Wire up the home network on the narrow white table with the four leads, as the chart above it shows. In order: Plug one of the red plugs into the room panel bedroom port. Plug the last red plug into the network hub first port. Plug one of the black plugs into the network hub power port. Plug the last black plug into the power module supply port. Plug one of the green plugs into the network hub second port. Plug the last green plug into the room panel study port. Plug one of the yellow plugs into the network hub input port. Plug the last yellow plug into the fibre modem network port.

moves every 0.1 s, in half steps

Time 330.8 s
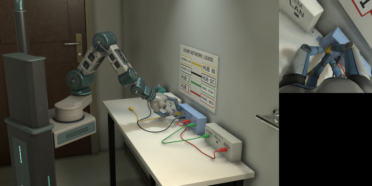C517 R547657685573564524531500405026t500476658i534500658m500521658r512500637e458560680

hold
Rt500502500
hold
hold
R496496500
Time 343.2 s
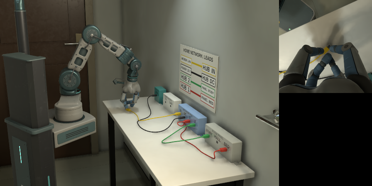C517 R486660732490599513576499565018t500481657i530500657m500518657r512500637e437553706

R496518500492496494500
R500518500e502512506
R500516502
R500512500
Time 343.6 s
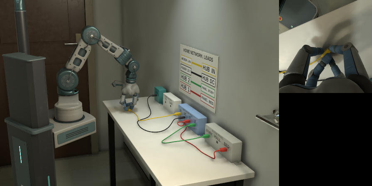C517 R485664732492599509575500566018t500481657i530500657m500518657r512500637e437555708

R500508500
R500506500
Ri499500501
hold
Ri498500501
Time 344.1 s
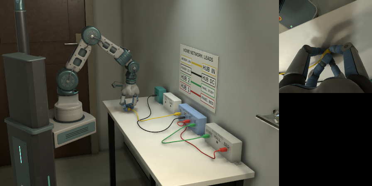C517 R485665732492599510575500566018t500481657i530500657m500518657r512500637e437555708

Rt500504500i499500501
hold
hold
Ri501500500
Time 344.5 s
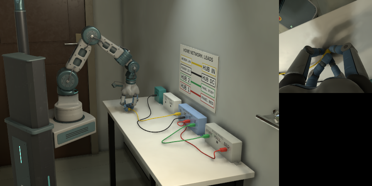C517 R485665732492599510575500566015t500484657i530500658m500518657r512500637e437555708

hold
Rt500502500i501500499
hold
Rt500502501
hold
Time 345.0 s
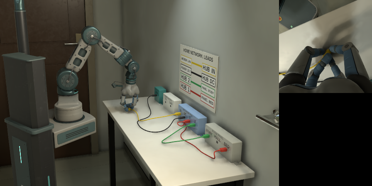C517 R485665732492599510575500566013t500485658i531500657m500518658r512500637e437555708

R502502500i500500501
Rt500499499
Rt500498498i498500501
Rt500497498i497500501
Ri498500501m500495500
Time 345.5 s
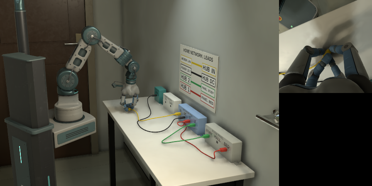C517 R485665732492599510575500566015t500484657i530500658m500518658r512500637e437555708

Rt500500501
Ri499500500m500495500
Ri499500499m500495500
Ri499500498m500495500
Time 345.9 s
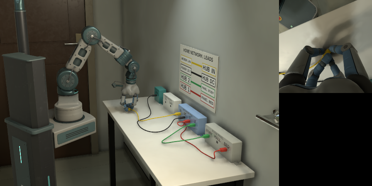C517 R485665732492599510575500566013t500483658i530500658m500515659r512500637e437555708

Rt500501500i500500498m500495499
Rt500503499m500493498
Rt500504499i501500499m500491496
Rt500505498i501500501m500490495
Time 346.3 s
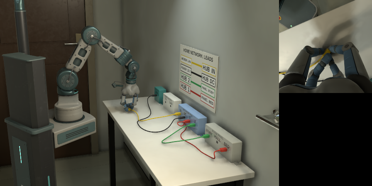C517 R485665732492599510575499566011t500483658i530500656m500513659r512500637e437555708

Rt500502499i500500501m500498498
Rt500503498i500500502
Rt500504498i498500501
Rt500505497i498500501m500496497
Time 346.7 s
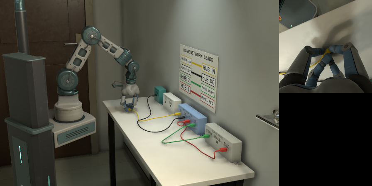C517 R485665732492599510575499566011t500484658i530500657m500514658r512500637e437555708

Ri498500501m500494496
R500502498502500502500t500505498m500491496
R500500498506500506500
R502498498510500510500
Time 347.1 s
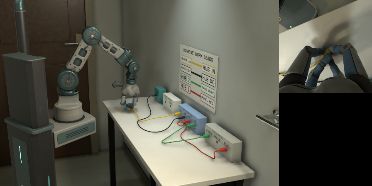C517 R485665732490599512575500566011t500484657i530500658m500514658r512500637e438555707

R502492498516500514500t500500501i501500498m500497499
R502488496520500518500i504500499m500495499
R504488494522500520500t500501500i505500499m500493498
R504488496524500520500t500503499i502500500m500492498
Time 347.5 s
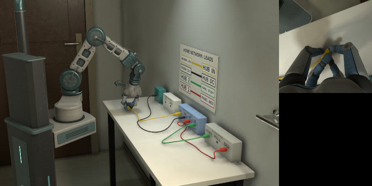C517 R485663732478595524575500566012t500482659i532500657m500513659r512500637e446556703

R504486496524500520500t500505497i499500500m500491496
R504488496520500518500t500506496
R504492498516500514500
R500496498512500510500
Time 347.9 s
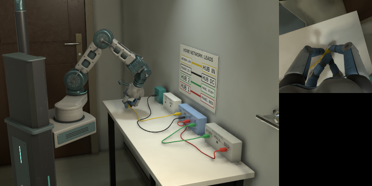C517 R486660731468587536575500566010t500483658i532500657m500512659r512500637e456559698

hold
hold
hold
Rt500502500i495500501m500499498
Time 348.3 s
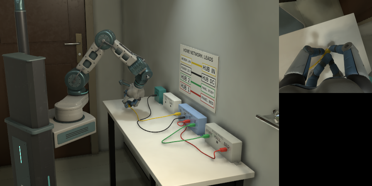C517 R486660731465585540575500566010t500483657i531500657m500513659r512500637e457559697

Rt500503501m500501499
Ri495500501
Rt500505500i494500500m500497498
Rt500504498i493500499m500494496
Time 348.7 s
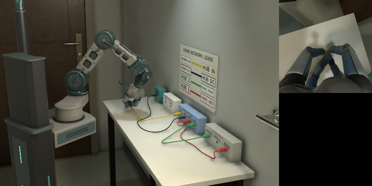C517 R486660731465585540575500566012t500485659i526500659m500516659r512500637e457559697

Rt500504497i492500499m500490495
hold
hold
hold
